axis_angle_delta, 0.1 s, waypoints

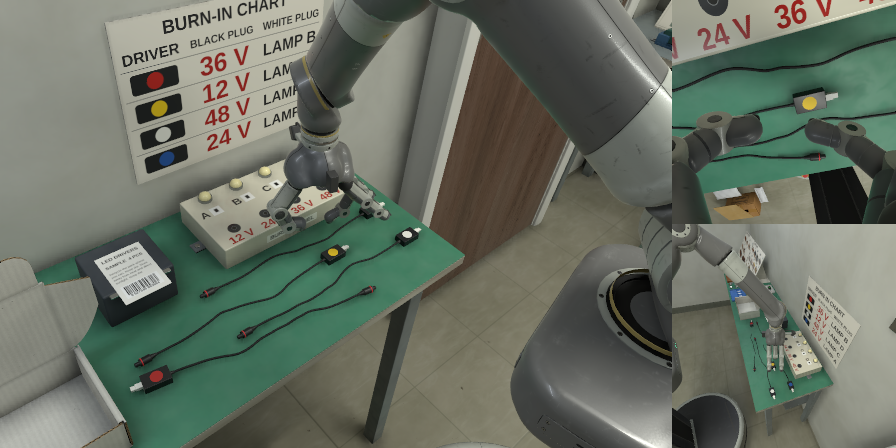R 579 -27 88, -1 -1 -100, -46 -89 2, 35, tips 0 -30 158, 30 122 159, 0 28 160, -30 123 159. Base. Camera 137 560 754, 42 -61 -67, -78 -62 8

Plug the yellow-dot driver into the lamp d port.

position: -0.6 -0.6 -0.9; rotation: 0.00 0.00 -1.00 16.5; gripper: 3.5; thumb: 0.0 0.0 0.0; index: 0.0 0.3 -0.2; middle: 0.0 0.0 -0.1; ring: 0.0 0.3 -0.2
base: 0.1 0.0 0.0
